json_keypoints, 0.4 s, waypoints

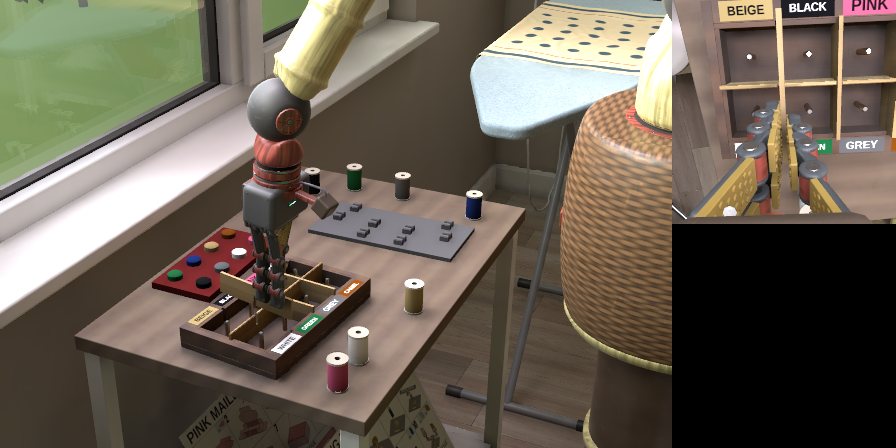R 523 402 833, 8 -2 -100, -10 -99 1, 3. Camera -85 1468 1541, 39 -81 -44, -90 -43 -1
{"arm": {"points": [513.1, 404.0, 952.6, 523.9, 413.2, 832.8, 521.5, 390.4, 833.1]}}

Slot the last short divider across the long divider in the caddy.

{"arm": {"points": [513.3, 405.5, 945.9, 524.1, 413.9, 826.2, 522.0, 394.0, 826.3]}}
